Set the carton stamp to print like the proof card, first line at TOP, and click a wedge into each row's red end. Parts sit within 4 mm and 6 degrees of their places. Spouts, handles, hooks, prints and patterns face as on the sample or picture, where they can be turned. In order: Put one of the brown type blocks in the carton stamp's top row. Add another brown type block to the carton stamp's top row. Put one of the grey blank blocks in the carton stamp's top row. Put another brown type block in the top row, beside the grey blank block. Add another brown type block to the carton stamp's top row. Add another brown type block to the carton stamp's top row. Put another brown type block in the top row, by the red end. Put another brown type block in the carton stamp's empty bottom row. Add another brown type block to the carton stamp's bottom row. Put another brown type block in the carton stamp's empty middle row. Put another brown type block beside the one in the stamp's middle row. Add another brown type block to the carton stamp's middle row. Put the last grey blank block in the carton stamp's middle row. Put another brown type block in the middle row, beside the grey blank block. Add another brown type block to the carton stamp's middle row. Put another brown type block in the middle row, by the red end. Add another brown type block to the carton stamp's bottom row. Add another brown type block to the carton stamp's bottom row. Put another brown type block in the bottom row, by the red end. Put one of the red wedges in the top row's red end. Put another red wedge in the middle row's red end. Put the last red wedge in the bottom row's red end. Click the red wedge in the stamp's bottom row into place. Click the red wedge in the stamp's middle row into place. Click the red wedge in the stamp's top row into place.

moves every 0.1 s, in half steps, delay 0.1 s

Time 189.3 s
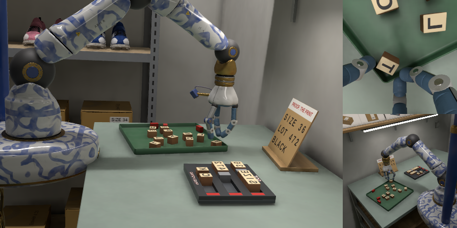C512 R541580566500600500570500571024t500457646i507504647m493504647e474480539

R501520498
R498512499
R499506498
R495502495
R494502492
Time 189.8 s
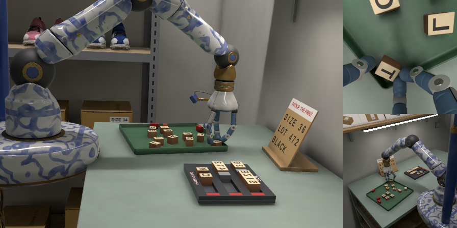C512 R541583565500600500570500571024t500457646i507504647m493504647e475482540

R490502491500502500500
R490502491
R495504497
R500508500
R502510501
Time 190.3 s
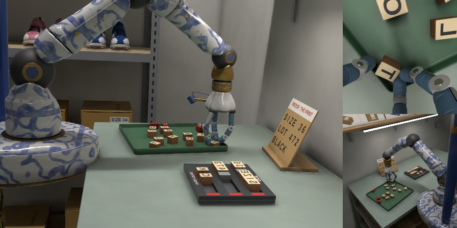C512 R539584564500600500571500571024t500457646i507504647m493504647e474480539

R500508500
R500506500
hold
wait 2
Rt500508500
hold
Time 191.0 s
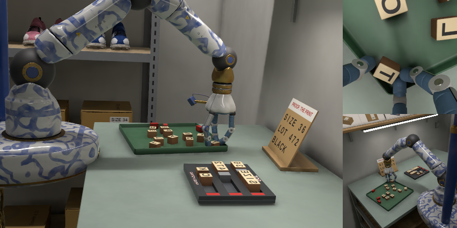C512 R539585564500600500571500571024t500457646i507504647m493504647e475481539

hold
Rt500504500
Rt500505500
Rt500506499i499499500m501498499
Rt500507499i499498500m502498499
Rt500507498i498497499m502497498
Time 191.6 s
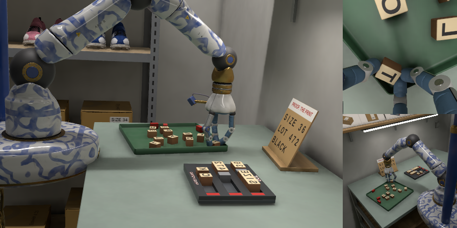C512 R539585564500600500571500571020t500464647i507505647m493505647e475481539

Ri498495499m503496498
Rt500507497i498494498m503494498
hold
hold
R500484500
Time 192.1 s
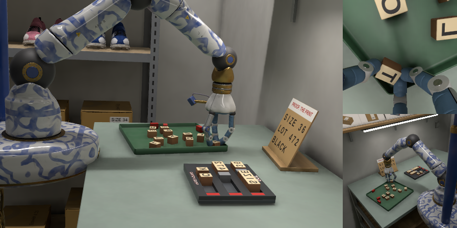C512 R539585564500600500571500571019t500465646i507504647m493504647e475481539

R499464498
R500448484501502498500
R499444465502506499500
R500456430502514499500e473466470
R500474399503522497500
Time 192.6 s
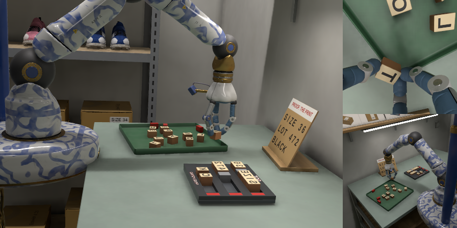C512 R539575560501600501572499569019t500464646i507504647m493504647e471475536

R500490382505528495500
R498498380505530495500
R498502382503528495500
R500504382502530494500
R498506380502530494500
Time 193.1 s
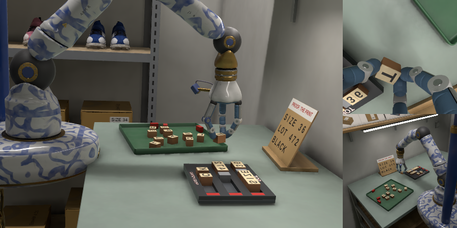C512 R539571530506600504587493549019t500464646i507504647m493504647e465469523

R498506380502530494500
R498504380502530492500
R499504384502528492500
R499508392502526494500
R500514405499522496500
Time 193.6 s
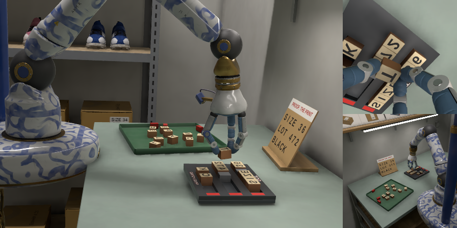C512 R539572497513599504596486523019t500464646i507504647m493504647e464468511

R499520434499512496500
R499522463
R500516484500502500500
hold
hold
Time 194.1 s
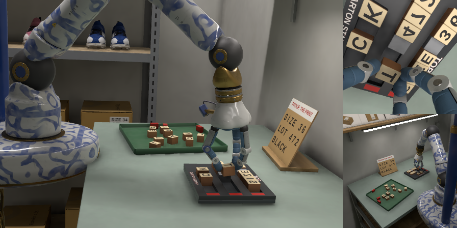C512 R540576481516599503598483512019t500464646i507504647m493504647e466471504

hold
R499514502502500494500
R499526504503500490500
R499524504502500492500
R499518502
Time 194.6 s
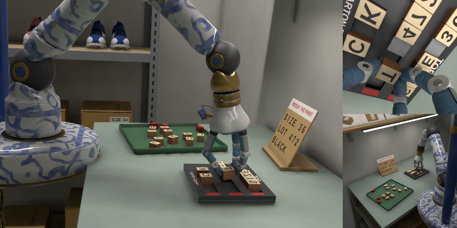C512 R540578482520598504597480512019t500464646i507504647m493504647e465471503

R498510501
R496506499
R498506499499500504500
R502508501499500510500
R505510505497500518500t500500501i499500499m500500499
